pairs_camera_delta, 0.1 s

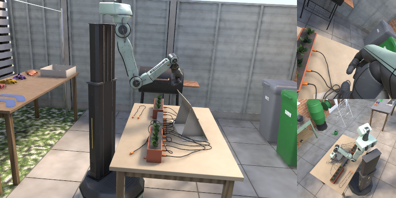R 222 -107 2075, -5 98 17, 49 -12 86, 11, tips 22 35 129, 23 78 130, 8 52 90, -13 48 80. Base. Camera 803, 5 -95 -30

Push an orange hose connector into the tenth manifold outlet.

position x=-54 y=+17 z=+24 rotation rx=+0.9 ry=-11.4 rz=-3.0 grip=+1 thumb thumb_x=+0 thumb_y=+1 thumb_z=+0 index index_x=+0 index_y=+0 index_z=+0 middle middle_x=+0 middle_y=+0 middle_z=+0 ring ring_x=+0 ring_y=+0 ring_z=+0 | base forward=+0 left=+0 turn_left=+0.0
